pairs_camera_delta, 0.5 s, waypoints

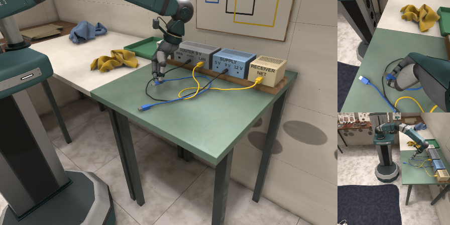R -37 -114 804, -6 99 -9, -47 5 88, 4, tips 15 33 123, 16 60 125, 7 44 63. Base. Camera 417, -7 -82 -56

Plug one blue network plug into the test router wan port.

position x=+19 y=-13 z=-4 rotation rx=-2.8 ry=+39.1 rz=+4.6 grip=-4 thumb thumb_x=+3 thumb_y=+13 thumb_z=-4 index index_x=+2 index_y=-13 index_z=-5 middle middle_x=+0 middle_y=+0 middle_z=+0 | base forward=+0 left=+0 turn_left=+0.0
